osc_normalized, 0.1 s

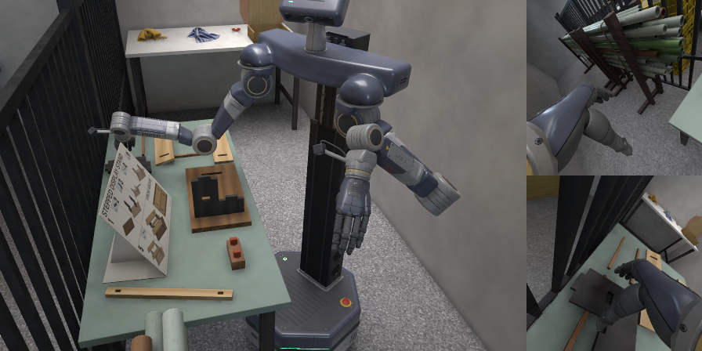R 428 -628 56, 3 -6 -100, -47 -88 3, 96, tips 15 -11 123, 21 104 125, 4 104 126, -13 105 122, -28 104 103. L 359 379 251, 13 -3 -99, -82 -56 -9, 96, tips 15 12 123, 21 -106 124, 4 -106 125, -13 -107 122, -28 -104 102. Base. Camera 1022 806 916, -58 -60 -55, -72 69 0

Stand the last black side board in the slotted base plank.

[-0.001, -0.001, -0.048, -0.001, 0.008, 0.000, -1.00, 0.000, 0.000, 0.000, 0.000, 0.000, 0.000, 0.000, 0.000, 0.000, 0.000, 0.000, 0.000, 0.000, 0.000, 0.000, 0.000, 0.000, 0.000, 0.000, 0.000, 0.000, -1.00, 0.000, 0.000, 0.000, 0.000, 0.000, 0.000, 0.000, 0.000, 0.000, 0.000, 0.000, 0.000, 0.000, 0.000, 0.000, 0.000, 0.000, 0.000]
